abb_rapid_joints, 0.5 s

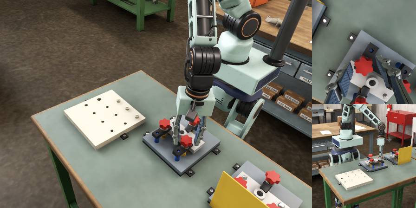R joints 21 39 50 114 -41 47 5, 452 143 966, 1 0 -100, 73 -68 0, 53. Torso joints 424. Base. Camera 907 434 1543, -55 -53 -65, -73 68 7
MoveAbsJ [20.7,38.7,49.9,113.6,-40.9,46.6,5.5], vmax, fine, tool0;
g_MoveTo 53.3;
Set_torso [423.6];
Set_base [0.0,0.0,0.0];

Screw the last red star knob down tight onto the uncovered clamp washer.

MoveAbsJ [28.6,47.3,62.8,113.5,-53.5,54.7,-52.8], vmax, fine, tool0;
Set_base [-0.1,0.0,0.0];
